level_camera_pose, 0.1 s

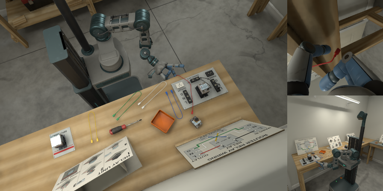R 120 1208 616, 74 34 -58, 43 41 80, 34, tips 0 -27 158, -24 0 99, 0 26 157, -126 0 136. Base. Camera 1996, -7 92 38, 100 7 0
R530802404574534442543541580034t500500500i500500500m500500500r500500500 B500500500

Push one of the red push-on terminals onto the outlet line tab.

R531803403574534442543541580034m500500501
